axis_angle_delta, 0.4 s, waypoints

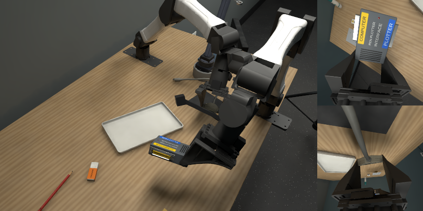R 245 160 68, 46 10 -88, -25 97 -1, 61. L 542 239 169, 51 -18 -84, -85 -26 -46, 70. Camera 946 428 724, -61 -43 -67, -60 80 4

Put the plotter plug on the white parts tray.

right position: 4.8 -4.8 -0.1; rotation: 0.00 -0.30 -0.95 11.2; gripper: 5.2
left position: -10.1 6.6 -2.8; rotation: 0.02 0.75 -0.66 25.1; gripper: 6.0
